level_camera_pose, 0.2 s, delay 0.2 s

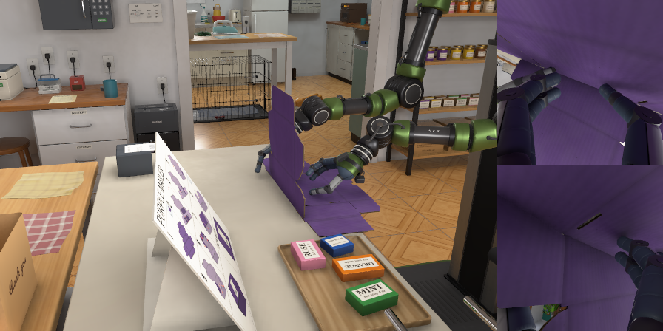R 77 518 1296, -31 78 -54, 88 3 -47, 98, tips 0 -58 145, 12 57 146, -12 56 147. L 184 516 1203, -80 55 23, -4 33 -94, 53, tips 0 36 146, 12 -34 146, -12 -34 147. Base. Camera 545, 0 36 93, 100 1 0
R519629574469578446588503453098t500500500i500500500m500500500 L546629551420555523496533406053t500500500i500500500m500500500 B500500500

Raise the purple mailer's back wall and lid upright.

R519634574468579448588504452095t500503501i500499500 L559625557418555517497526403064t500509501
